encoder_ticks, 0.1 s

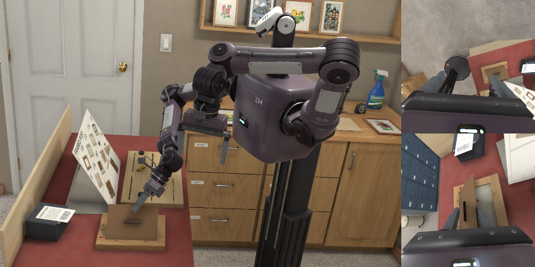R joints 40 56 -81 118 -11 -57 128, 478 -143 107, 66 7 -75, -37 -83 -41, 42. L joints 160 30 -136 111 -70 52 -160, 423 182 469, 0 0 -100, 70 -71 0, 110. Torso joints 873. Base. Camera 985 1108 1020, -47 -78 -41, -88 47 9
2504,2686,1121,3387,1923,1397,3508,42,3873,2394,502,3314,1253,2641,232,110,873,0,0,2048

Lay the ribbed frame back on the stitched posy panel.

2504,2701,1079,3373,1994,1424,3469,42,3873,2393,501,3313,1253,2642,231,110,873,0,0,2048
